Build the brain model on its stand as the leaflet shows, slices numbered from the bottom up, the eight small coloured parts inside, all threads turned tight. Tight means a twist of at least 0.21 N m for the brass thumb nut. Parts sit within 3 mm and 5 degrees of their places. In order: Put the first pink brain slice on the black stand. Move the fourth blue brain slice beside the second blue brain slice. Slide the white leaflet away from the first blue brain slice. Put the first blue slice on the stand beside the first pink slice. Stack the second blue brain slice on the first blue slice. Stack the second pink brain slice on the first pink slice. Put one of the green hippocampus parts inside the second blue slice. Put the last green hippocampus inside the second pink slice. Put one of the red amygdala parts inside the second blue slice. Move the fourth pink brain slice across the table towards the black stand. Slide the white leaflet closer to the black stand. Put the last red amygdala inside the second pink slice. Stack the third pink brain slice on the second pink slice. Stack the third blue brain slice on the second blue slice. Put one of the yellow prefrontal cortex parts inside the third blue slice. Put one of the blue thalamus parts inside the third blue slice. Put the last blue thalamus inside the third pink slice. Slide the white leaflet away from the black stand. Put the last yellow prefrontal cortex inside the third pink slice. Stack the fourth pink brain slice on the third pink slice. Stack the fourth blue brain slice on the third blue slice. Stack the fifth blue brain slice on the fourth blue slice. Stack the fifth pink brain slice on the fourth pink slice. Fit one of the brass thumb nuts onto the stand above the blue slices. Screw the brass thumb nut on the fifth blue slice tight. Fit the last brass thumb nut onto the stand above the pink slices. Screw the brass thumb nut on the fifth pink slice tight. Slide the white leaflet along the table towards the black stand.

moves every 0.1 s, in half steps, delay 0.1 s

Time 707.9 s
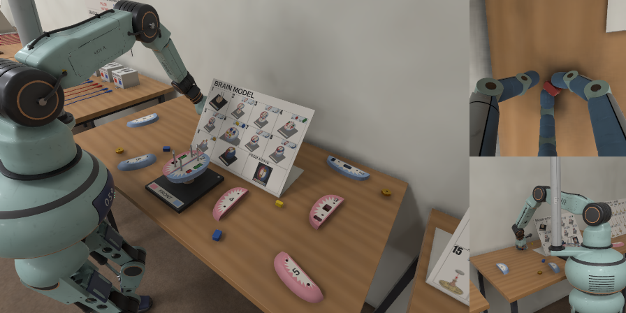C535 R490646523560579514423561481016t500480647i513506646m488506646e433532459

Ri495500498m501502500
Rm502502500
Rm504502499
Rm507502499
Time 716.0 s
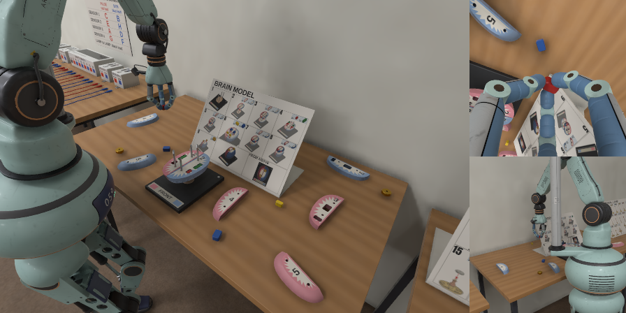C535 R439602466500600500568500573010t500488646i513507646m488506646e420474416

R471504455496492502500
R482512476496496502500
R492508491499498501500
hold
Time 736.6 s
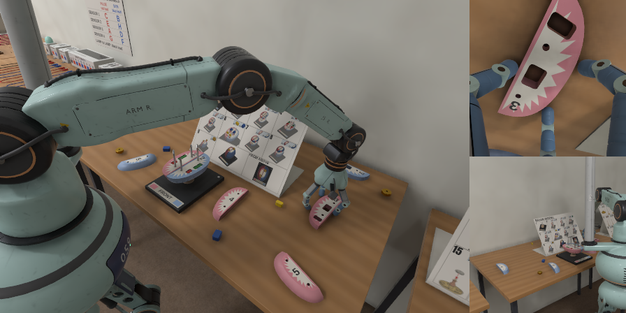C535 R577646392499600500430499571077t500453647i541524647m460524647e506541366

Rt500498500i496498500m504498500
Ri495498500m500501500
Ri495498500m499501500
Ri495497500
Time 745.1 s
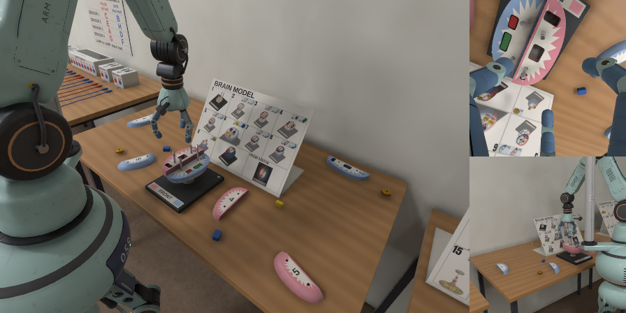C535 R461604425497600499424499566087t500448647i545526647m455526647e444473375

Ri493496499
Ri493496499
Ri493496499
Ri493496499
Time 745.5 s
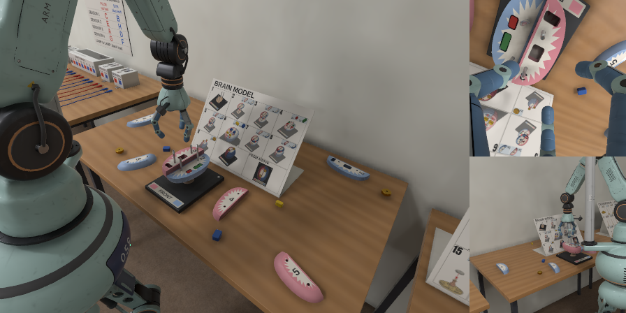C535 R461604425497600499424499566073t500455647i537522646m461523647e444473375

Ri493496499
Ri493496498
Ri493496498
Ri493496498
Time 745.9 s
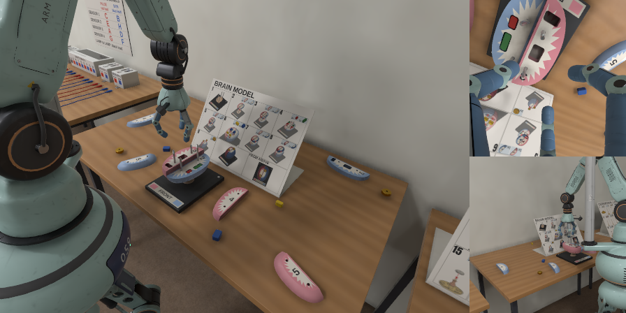C535 R461604425497600499424499566066t500455647i528517645m461523647e444473375

Ri493496498
Ri493496498
Ri494496497 B501500500
Ri494496497 B508499500
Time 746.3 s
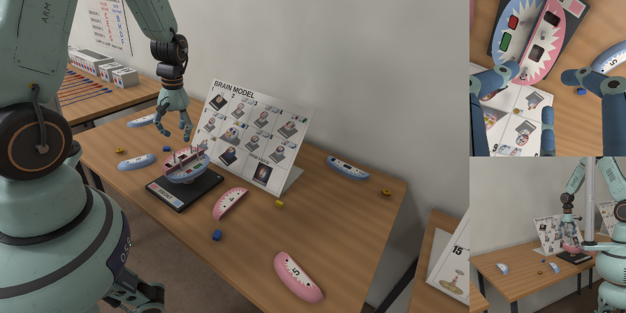C535 R461604425497600499424499566061t500455647i521513643m461523647e444473375

Ri494496497 B522496500
Ri494496497 B537494500
Ri494497497 B549492500
Ri494497496 B555491500
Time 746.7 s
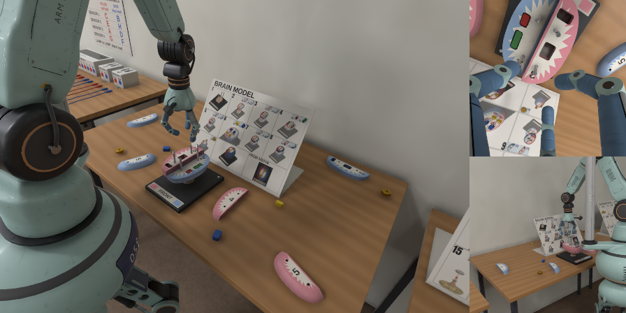C535 R472604424498600499424499566055t500455647i514508639m461523647e458473374

Ri494497496 B555491500
Ri494497496 B550492500
Ri494497496 B540493500
Ri495497496 B526495500
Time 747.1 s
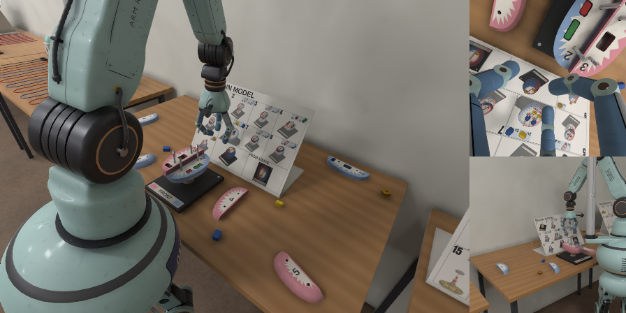C535 R493605424497600499424499566050t500455647i508505635m461523647e476473374

Ri495497496 B511498500
Ri495497496
Ri495497495
Ri495497495
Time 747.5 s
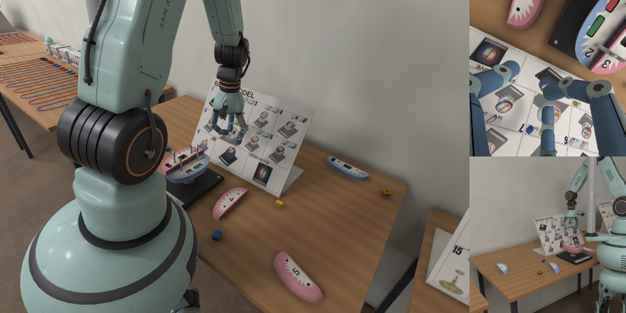C535 R500605423497600499424499566046t500455647i502501630m461523647e483473374

Ri495497495
Ri495497495
Ri496497496
Ri496497496
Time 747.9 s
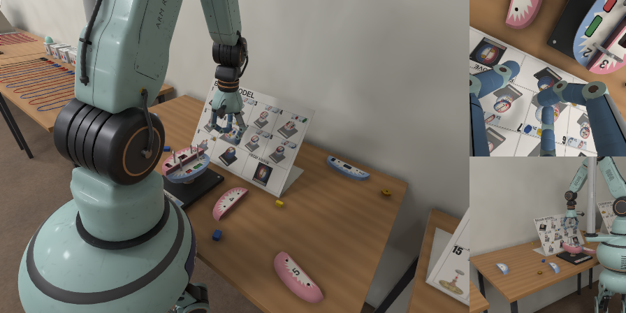C535 R500604423497600499424499566047t500455647i496498625m461523647e483473374

Ri496498496
Rt500501499i496498496
R503498500t500502499i493496494
R513486501500504500500t500504498i494496494
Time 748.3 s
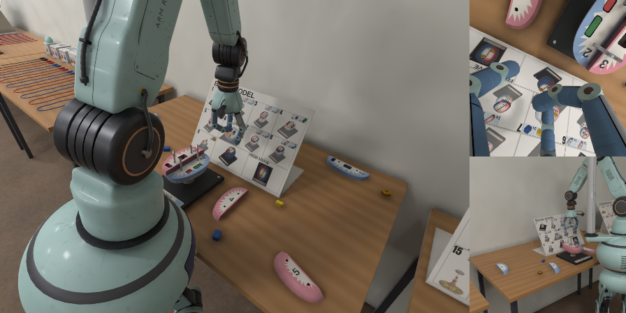C535 R500604423497600499424499566051t500455646i491495620m461523647e483473374

R527474500501510499500t500505498i495497495
R549468493504522496500
R570468488505536494500t500503498
R582476480507546493500t500502498
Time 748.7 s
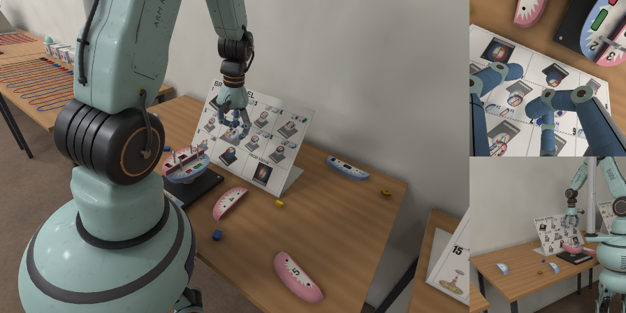C535 R508599423499600501433499574052t500460644i485491614m461523647e484471369

R591480474509554492500
R593486471511556491500t500502498
R595490469512558492500
R592494469514558494500t500501498
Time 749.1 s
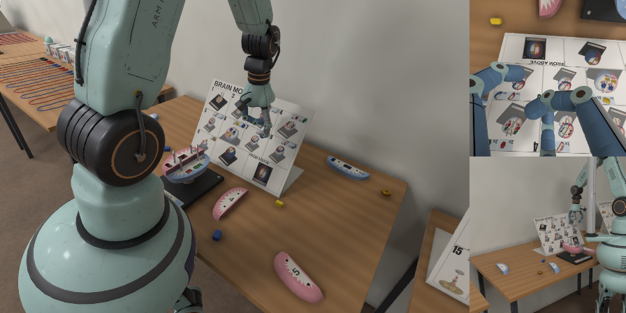C535 R525595418505600506462496592051t500462642i485491614m461523647e487471364

R590496468514558494500t500501498
R590500471515558495500t500502498
R591502474517558496500t500503498
R589506475517558496500
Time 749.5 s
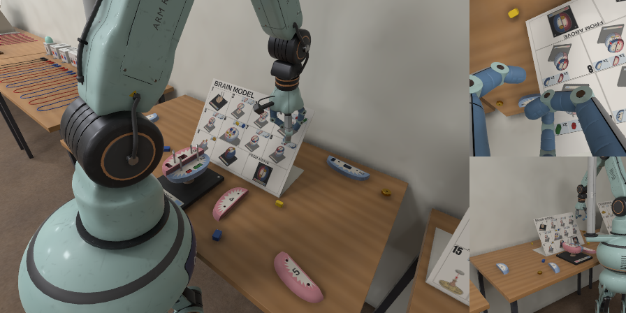C535 R548595411514598514510485598049t500465639i485491614m461523647e494472360

R589508478520558496500t500502499
R590514484523558499500
R589516488523556499500
R588518495524556500500
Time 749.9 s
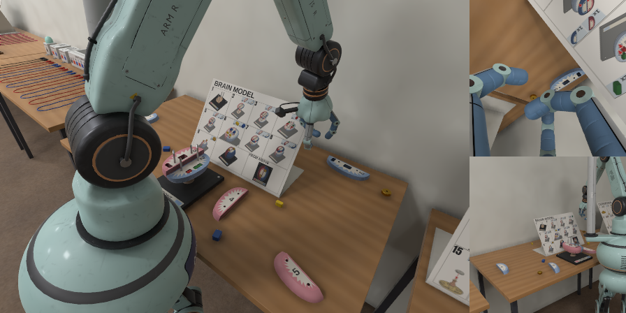C535 R567597408522595521550471581048t500467638i485491614m461523647e503477360

R588520501526558501500
R587526508527558503500
R583528518529556504500
R581532529529554504500
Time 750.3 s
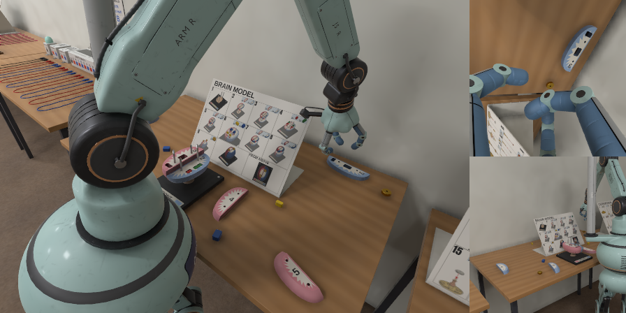C535 R587602409530591527580460546048t500467638i485491614m461523647e514485362

R579536538529552504500
R575540548530550505500
R573542557530546505500
R566546570529542507500
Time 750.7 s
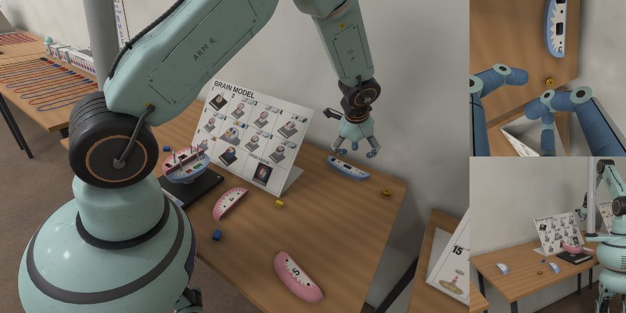C535 R602608416536587532591459508048t500467638i485491614m461523647e523495365

R560550577527540506500
R553554585524534506500
R545558588523528504500
R533556580517520502500
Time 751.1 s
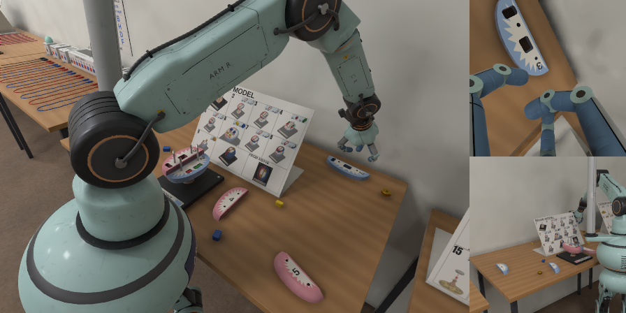C535 R616619431542583537590466473048t500467638i485491614m461523647e531512374

R524554570511514502500
R514548550
R505540531503502500500
R501522514
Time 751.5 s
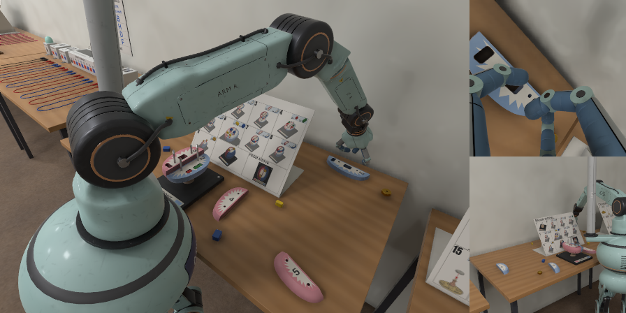C535 R622631445544581539587472460048t500467638i485491614m461523647e535529382

R500508506
R499502501
hold
R500500503
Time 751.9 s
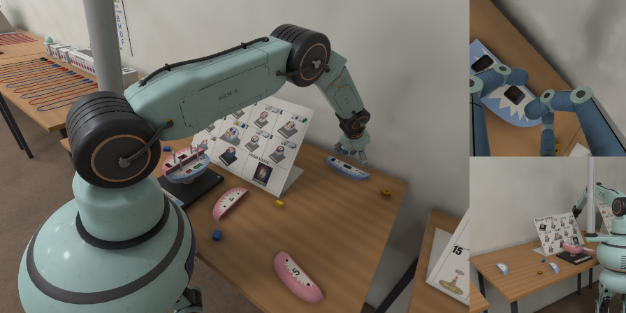C535 R622634447545581539587472460048t500467638i485491614m461523647e535533383

R511508512500498500500
R521518521
R525524523500498500500
R522528520
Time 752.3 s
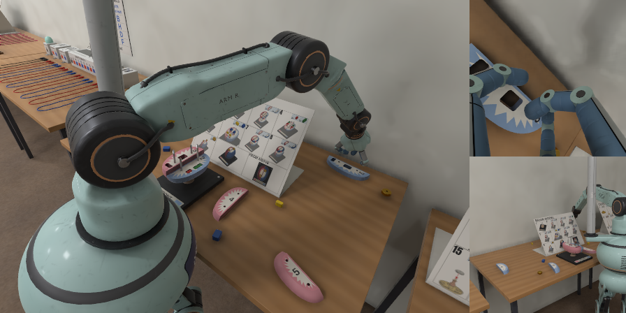C535 R624636449544581539587472460048t500467638i485491614m461523647e536538384

R513530512
R503528505
R501516501
R500506500
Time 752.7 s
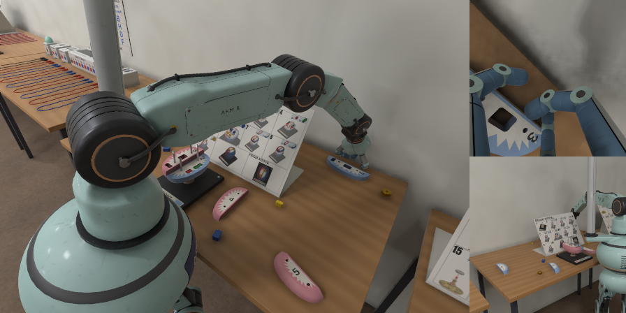C535 R627642452544581540588472461048t500467638i485491614m461523647e537549385

hold
hold
R487500488496500504500
R472500475491500510500
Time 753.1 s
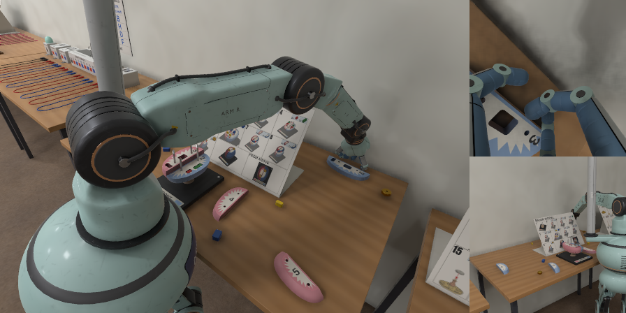C535 R627642452544581540588472461048t500467638i485491614m461523647e537549385

R461500465487500515500
R457504461484500518500m499499500
R455504460484500518500m499498500
R455502460485500516500m498497500
